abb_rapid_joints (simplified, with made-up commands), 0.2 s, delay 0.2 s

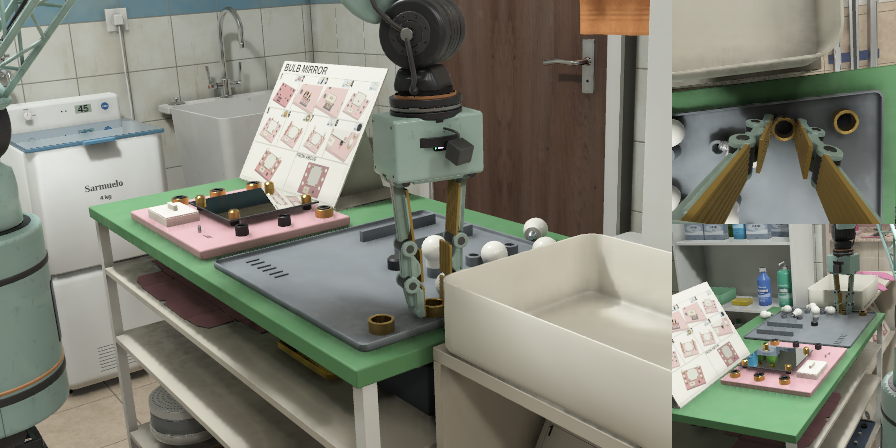R joints 59 45 89 0 46 -134, 472 -740 33, 0 0 -100, -97 26 0, 32. Torso joints 51. Base. Camera -170 -1557 430, 50 82 -27, 84 -54 -7
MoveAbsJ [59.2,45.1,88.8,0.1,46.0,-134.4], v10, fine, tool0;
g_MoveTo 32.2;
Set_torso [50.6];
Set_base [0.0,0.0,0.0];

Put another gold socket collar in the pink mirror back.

MoveAbsJ [59.1,42.6,87.7,0.0,49.6,-134.4], v200, fine, tool0;
g_MoveTo 22.7;
Set_base [0.0,0.1,0.0];
